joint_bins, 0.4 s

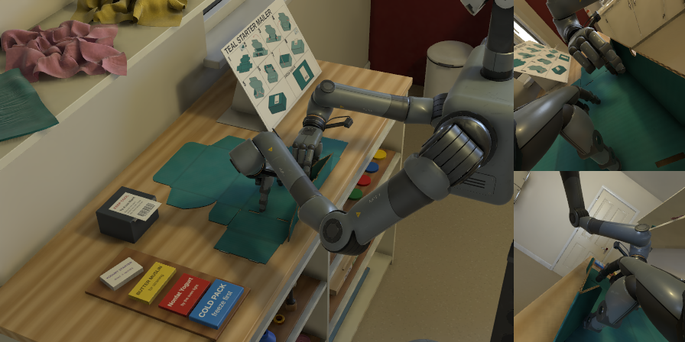R joints 20 23 -15 91 94 -81 -68, 501 -45 46, -11 53 -84, -1 85 53, 45, tips 16 4 124, 27 86 125, 6 44 71, -13 40 64. L joints 35 21 -32 83 64 -75 -47, 579 36 14, 0 -1 -100, -12 99 -1, 71, tips 17 13 122, 29 -105 123, 6 -44 75, -13 -40 67. Torso joints 737. Base. Camera -134 1408 1248, 38 -70 -60, -89 -45 -5

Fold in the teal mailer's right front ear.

120 129 128 144 124 134 136 84 129 134 128 128 122 128 128 128 127 128 129 127 128 128 128 128 128 128 128 149 128 128 128 128 128 128 128 128 128 128 128 128 128 128 128 128
